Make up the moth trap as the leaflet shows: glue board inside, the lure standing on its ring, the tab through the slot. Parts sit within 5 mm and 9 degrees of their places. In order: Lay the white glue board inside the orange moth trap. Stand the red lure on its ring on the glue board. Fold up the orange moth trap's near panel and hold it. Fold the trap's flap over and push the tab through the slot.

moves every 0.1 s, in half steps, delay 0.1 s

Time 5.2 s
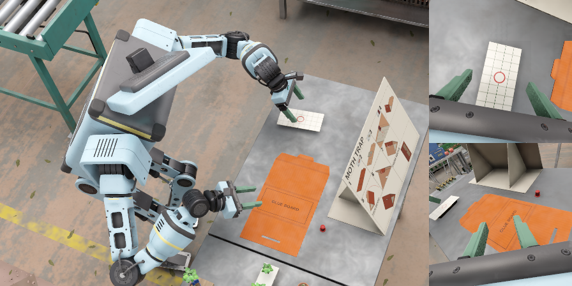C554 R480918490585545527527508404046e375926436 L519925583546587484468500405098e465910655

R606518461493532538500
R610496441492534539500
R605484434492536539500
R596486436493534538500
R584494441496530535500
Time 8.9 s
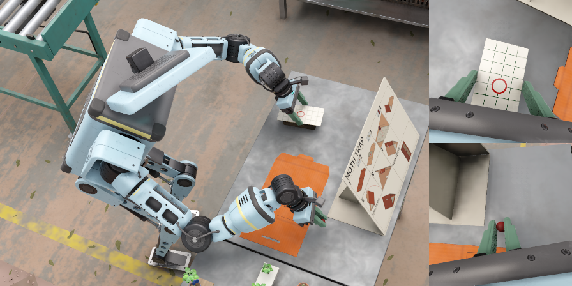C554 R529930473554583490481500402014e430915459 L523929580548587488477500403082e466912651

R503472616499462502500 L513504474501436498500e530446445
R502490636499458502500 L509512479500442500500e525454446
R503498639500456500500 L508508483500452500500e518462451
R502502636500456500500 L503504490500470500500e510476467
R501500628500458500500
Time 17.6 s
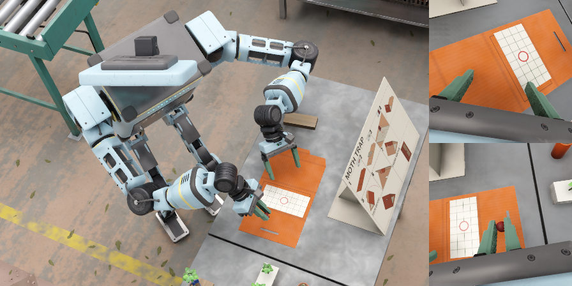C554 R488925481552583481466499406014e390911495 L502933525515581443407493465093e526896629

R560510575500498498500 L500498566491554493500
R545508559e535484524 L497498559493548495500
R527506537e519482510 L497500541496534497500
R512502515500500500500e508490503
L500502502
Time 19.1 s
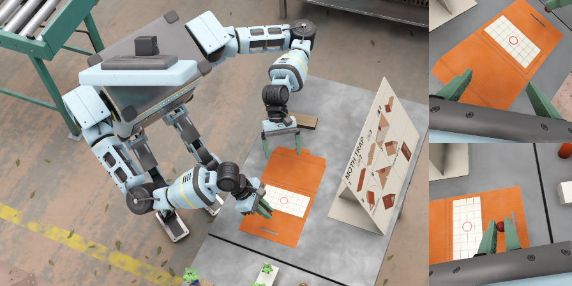C554 R485926476553583482468500405014e384909490 L501926531508579439402495481098e527891634

R454498437500500502500 L491502429510436503500e480518351
R466496454 L489502429510434503500e466512353
R481498476 L490504431510434503500e455504360
L488502433510438503500e448496373
L487502441508444503500e449478393
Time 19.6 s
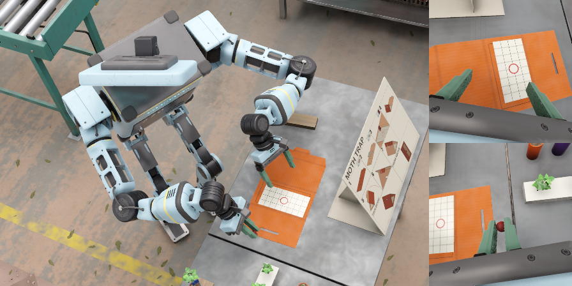C554 R474925461552583482468500405014e375909484 L499926511536585462431497427098e520895595

L490502451506454501500e456464417
L497500472504474500500e474474455
R500502500 L499500492502492500500e492490485
L500500500
hold
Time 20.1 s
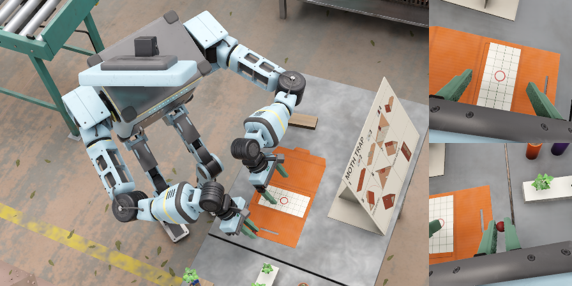C554 R474925461552583482468500405014e375909484 L497926501545587480459501409098e511890577

L500504498
L507518495
L515534492
L519550490498500500500
L519556488
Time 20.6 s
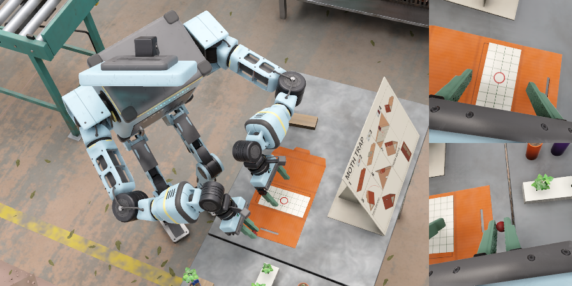C554 R474925461552583482468500405014e375909484 L499930500545587480459500409098e511891577

L513550490
L503538496
L500520500
hold
hold
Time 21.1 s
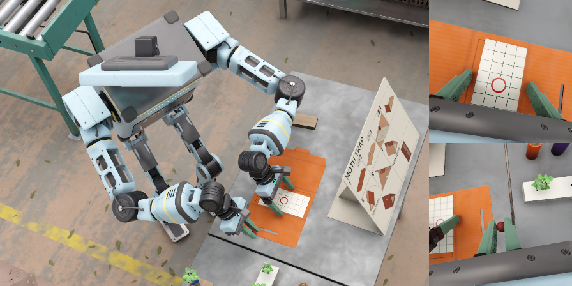C554 R474925461552583482468500405014e375909484 L501941498545587479459500409098e510897578

hold
L500502500500500500481
hold
hold
hold
hold
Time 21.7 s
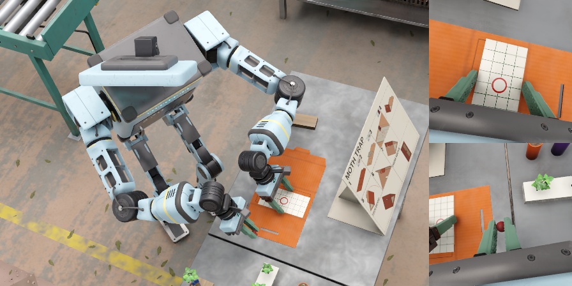C554 R474925461552583482468500405014e375909484 L501941498545587479459499409082e510897578

hold
L497490508500498500500
L496482517
L498494514
L499512510
L499514506
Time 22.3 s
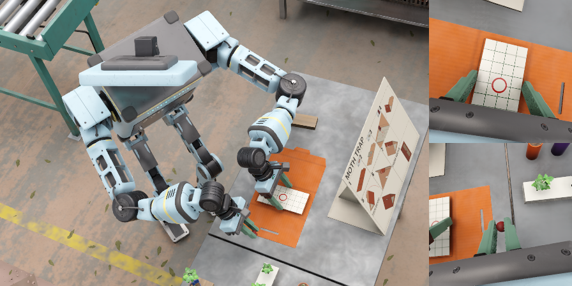C554 R474925461552583482468500405014e375909484 L501940501545587479460499408082e512897580

hold
hold
hold
L500500498498500500511
hold
hold
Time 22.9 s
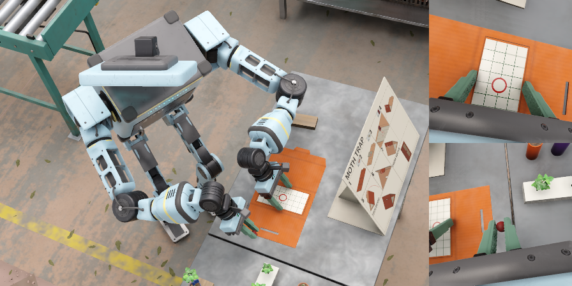C554 R474925461552583482468500405014e375909484 L501941501545587479460499408090e512897580

hold
L500486500
L500462500
L501444512500510500500
L504444536498530498500
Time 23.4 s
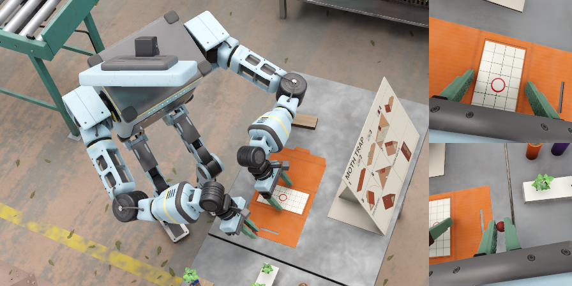C554 R474925461552583482468500405014e375909484 L501937501545587479460498408093e512895580

R508500513 L507458554494546497500
R520502534 L504480564491554495500e551486605
R535504556 L502494568491556495500
R547506575 L503500570493558495500
R557506588e553510536 L503502570493558495500
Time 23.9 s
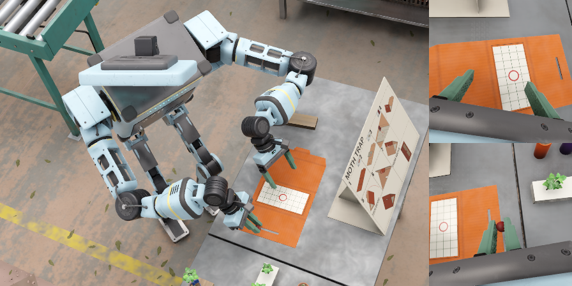C554 R478925468552583482468500405014e378909486 L501928515535583457426497432093e524891602

R560504593 L502498568494558497500
R560506593 L500498568494558497500
R557504590498500498500 L499498571491558495500
R550506579 L498500567493554495500
R540504564 L499500559494546497500
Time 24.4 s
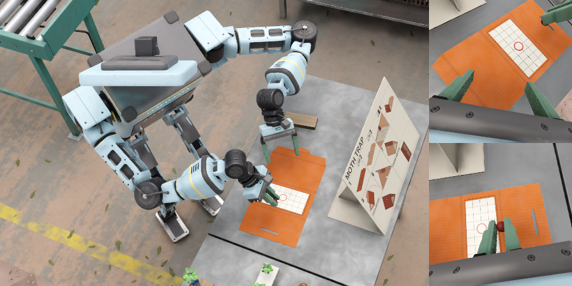C554 R494927492553583481468499405014e393910497 L501928534511579439402498481093e527888637

R525502539e522488517 L499498540496534498500
R510500517 L500500518498516498500
hold
hold
hold
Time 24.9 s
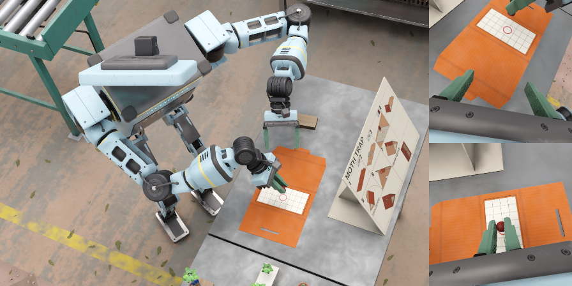C554 R500927502553583481467499405014e398908501 L501928543497576435400500506093e524884652

R498520502502498500500
R497540504
R496550502502500502500
R496546502
R498538502
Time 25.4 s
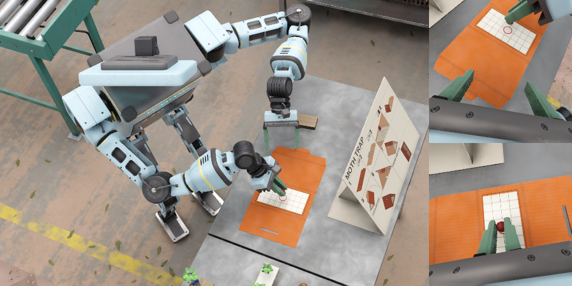C554 R499934502553583483468500405014e397911502 L501928543497576435400500505093e524884652

R500526500
R500514500
hold
hold
hold
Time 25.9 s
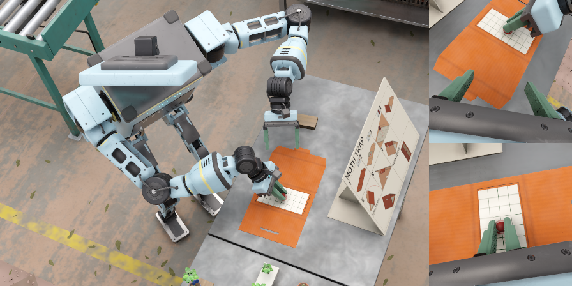C554 R499940503553583482468500405014e396914502 L501928543497576435400500505093e524884652

R500500500500498500526 L500500500500500500460
L500500500500500500460
L500500500500500500460
L500500500500500500464
hold
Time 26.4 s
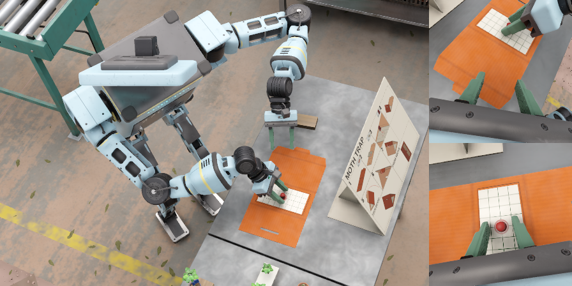C554 R499940503553583483469500405040e396914502 L501928543497576435400500505048e524884652

hold
hold
hold
R500486500
R500460500
R482448486502502500500 L491502491500504500500
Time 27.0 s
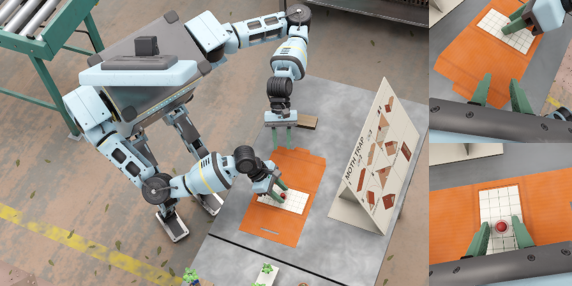C554 R499938503553583483469500405040e396914502 L501928543497576435400500505034e524884652

R451458462504504498500 L473504473500510500500
R424480441503506496500 L454508453498516500500e515510444
R409500431503506496500 L438512437498520500500
R407510429505506495500 L429514430498524500500
R409514429505506495500 L427514428496526502500
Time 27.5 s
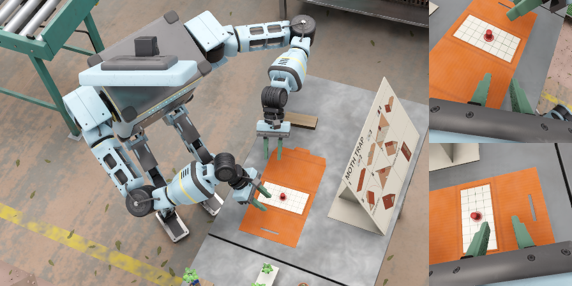C554 R479932488555582483464505407040e378917490 L488930530487576436402501521034e527889635

R422512439503506496500 L429516428496526502500
R440508453503504496500 L429518430496524500500
R462506472502502498500 L445526448498518500500e491520429
R482504488 L471538473498510500500e494516466
L491538491498504500500
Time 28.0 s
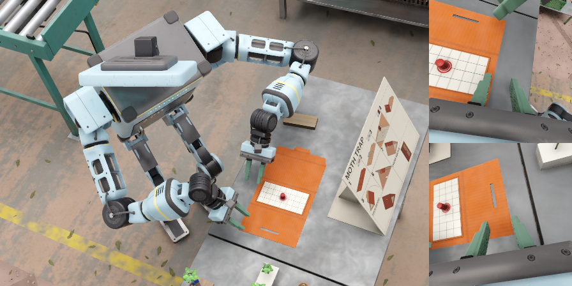C554 R465934477557580483462508408040e363920485 L473937514474574438408501539034e526895615

L498532500
L500518500
hold
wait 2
L500506500
R500504498
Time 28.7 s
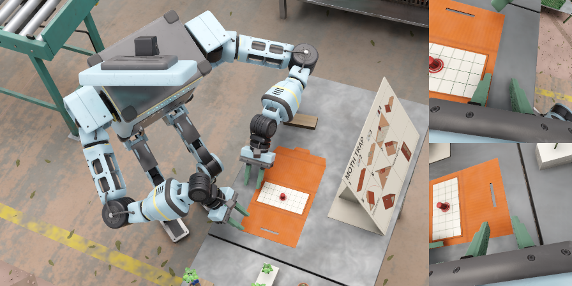C554 R465934477557581483461508408040e363920485 L472941514474573437408501539034e525897615

R500520498500502500500
R500536498
R502538498
R502530500
R502518502
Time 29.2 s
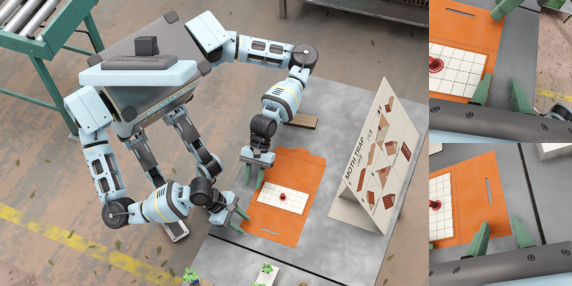C554 R466941477557581483461508408040e362923487 L472941514474573437408501539034e525897615

R500508504
R503502508
R505500511
R505494509
R503488508
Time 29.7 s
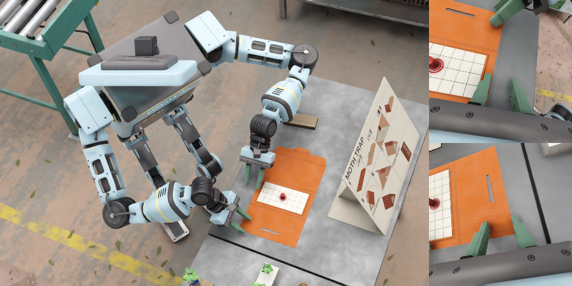C554 R466942478556581482460507409041e362924487 L472941514474573437408501539034e525897615

R503480508
R505472507500500500500
R507466511496500502500
R508462515494498503500
R509460521494498503500
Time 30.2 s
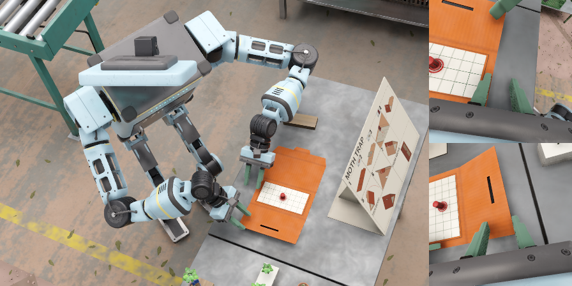C554 R466935479555581479460504409041e364921486 L473941514474574437408501539034e525897615

R509464521
R502482500509498495500e500502502
R491504473525500489500
R483534464533500486500
R489552473531500486500
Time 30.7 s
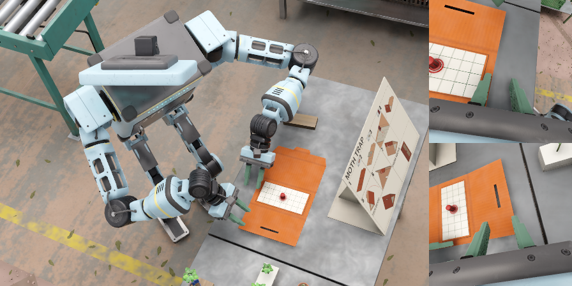C554 R466931478559580487461514409040e365920486 L473941514474573437408501539034e525897615

R497548490525500489500
R502532502519500492500
R505514511511500495500
R508502515506500497500
R506486513506500497500
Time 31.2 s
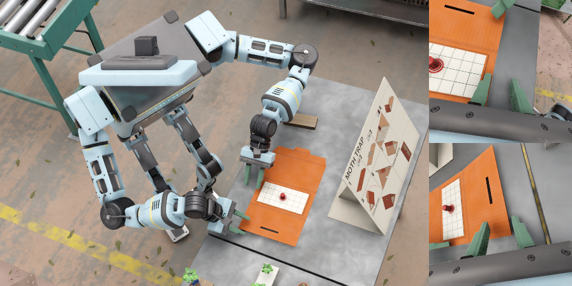C554 R466940478565576502463534414040e359927489 L472941514474573437408501539034e525897615

R503474510508500497500
R506458515513500494500
R511448523515498494500
R516442532513498494500
R519442540511500495500
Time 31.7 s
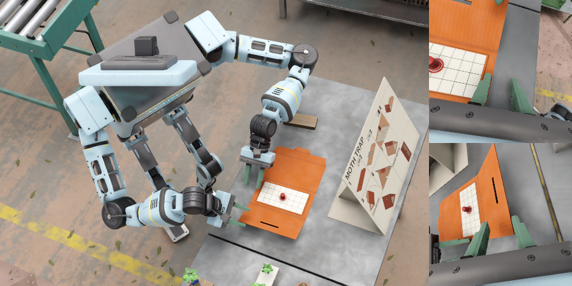C554 R467930481568573509464543417041e361925488 L472941514474574437408501539034e525897615

R522448550
R522458550
R516476532
R505492511
hold
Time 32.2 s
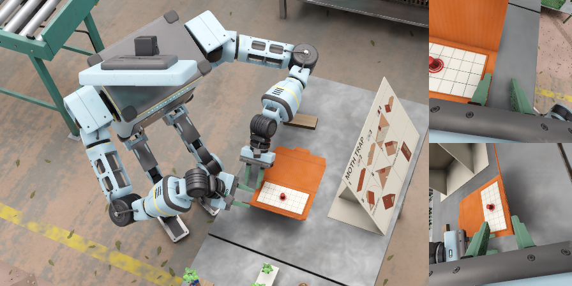C554 R472919491569571511465547419040e368922488 L472941514474573437408501539034e525897615

hold
R500520504500498500476
R501542508
R499556512
R500558514
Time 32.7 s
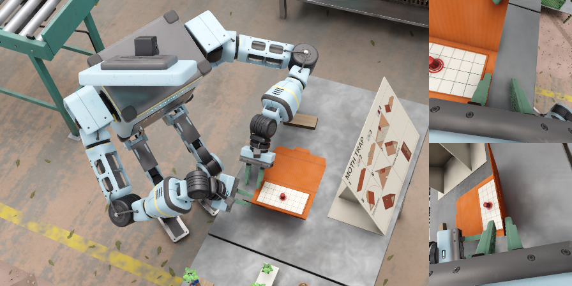C554 R472925492569571512465547419017e367924489 L472941514474573437408501539034e525897615

R500554514
R499544510
R500524504
R500508502
hold
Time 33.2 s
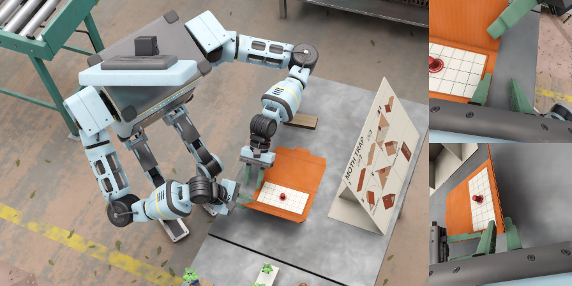C554 R472936495569571512465547419017e364930493 L472941514474573437408501539034e525897615

hold
R500500500500500500483
hold
hold
hold
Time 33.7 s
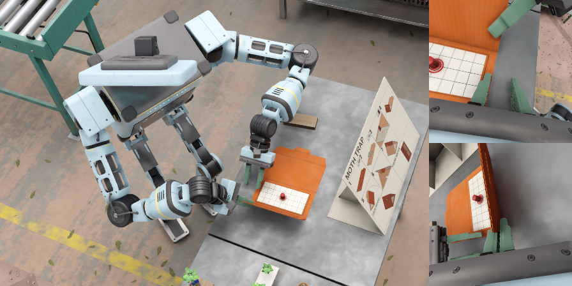C554 R471936495569571512465547419002e363930493 L472941514474573437408501539034e525897615

hold
hold
L502482500502500502534
R502500500498500502500 L506462503
R502500502489500505500 L520460514
R503500506477500511500 L533476526
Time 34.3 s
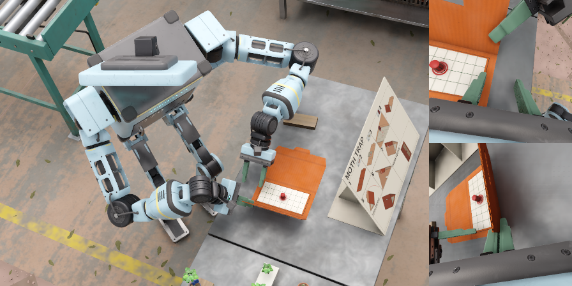C554 R472936495569572511465546418001e364930493 L473936515474574438408500539058e526896615

R503498508471500514500 L540488533
R503498508471500514500 L542494533
R503498510471500514500 L544498533
R505500509471500514500 L542498533
R505500507471498514500 L543498535e500482550
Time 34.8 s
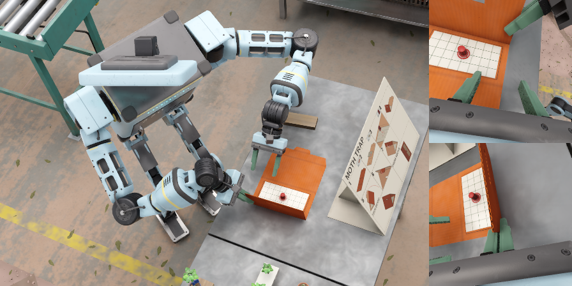C554 R472935497560579491461519410001e369925491 L485933524474574438408500539068e527892628

R503500508471498514500 L545498535e498480549
R503502510471500514500 L544498533
R505502509471500514500 L544496533
R505502509473500513500e530476500 L545498535
R503504510473500513500e527464493 L543498535
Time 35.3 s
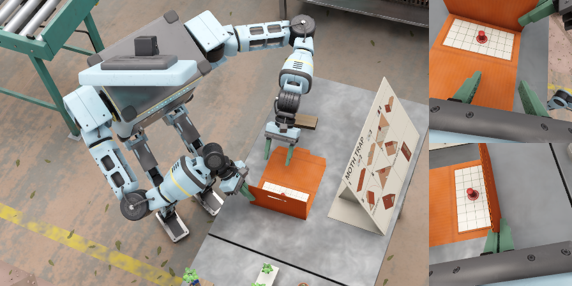C554 R474935499551580469461489409001e377920491 L496932533474574438408500539068e526888641

R503504510471500514500e529454490 L542498533
R503504508471500514500e532452494 L542498533
R505504507473498513500e532452498 L544498533500502500500
R505506507473498513500e532454502 L544498533
R503506508471500512500e535454506 L544498533
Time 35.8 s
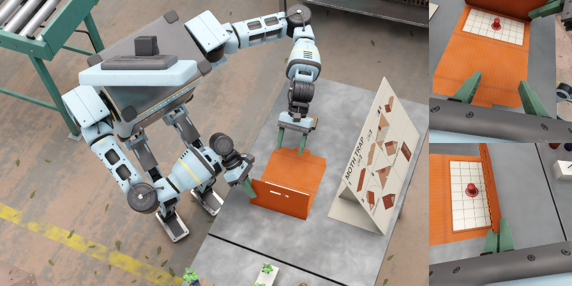C554 R475935502542574448464461415001e385908490 L508932542473573438408500540068e524885652

R503506508473500511500e535458510 L543498535
R502504504485500508500e523474507 L540498531
L533498526
L520498516
L507500505
